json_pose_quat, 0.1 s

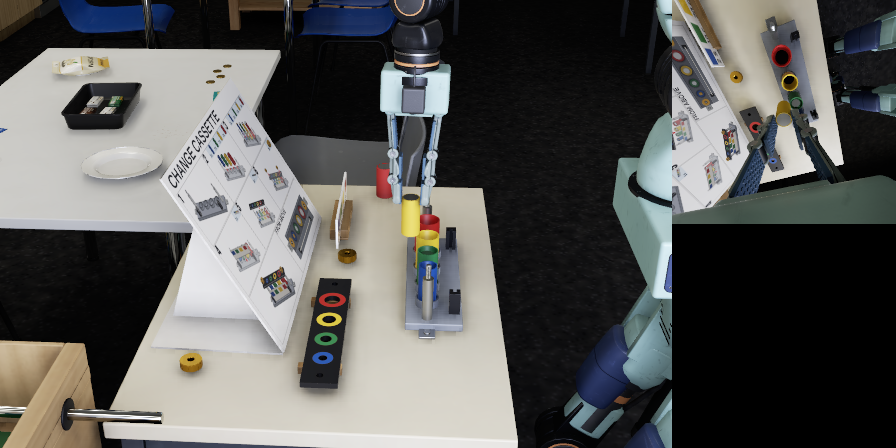R 401 -71 975, 2 7 -100, -100 7 -1, 27. Base. Camera 408 1173 1548, 8 -89 -45, -100 -8 -2
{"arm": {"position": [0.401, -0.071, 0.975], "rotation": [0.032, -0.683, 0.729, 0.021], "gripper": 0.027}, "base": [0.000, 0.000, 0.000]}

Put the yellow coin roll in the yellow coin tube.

{"arm": {"position": [0.379, -0.102, 0.969], "rotation": [0.027, -0.702, 0.711, 0.022], "gripper": 0.018}}
